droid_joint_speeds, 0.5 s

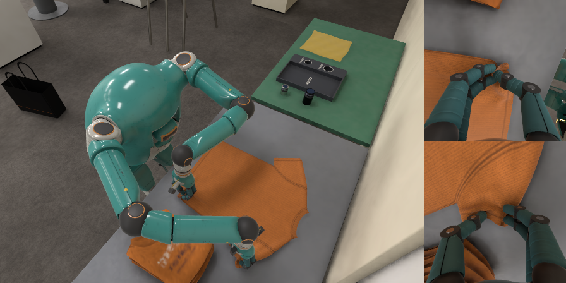R joints 108 56 -81 68 96 -82 55, 632 -233 19, 0 1 -100, 94 -34 -1, 28, tips 0 -24 146, 12 21 147, -12 22 147. L joints 115 16 -77 100 -94 84 -71, 336 -153 29, -1 -9 -100, -100 -2 1, 0, tips 0 5 142, 12 -7 145, -12 -4 144. Torso joints 383. Base. Camera 710 -526 1000, -34 53 -78, 84 54 0

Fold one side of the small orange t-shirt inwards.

[0.00, 0.01, 0.00, 0.02, 0.00, 0.00, 0.01, 0.69, 0.000, 0.001, -0.001, 0.000, 0.006, -0.002, 0.000, 0.005, -0.002, 0.00, 0.00, 0.00, 0.00, 0.00, 0.00, 0.00, 1.00, 0.000, 0.000, 0.000, 0.000, 0.000, 0.000, 0.000, 0.000, 0.000, 0.000, 0.000, 0.000, 0.000]
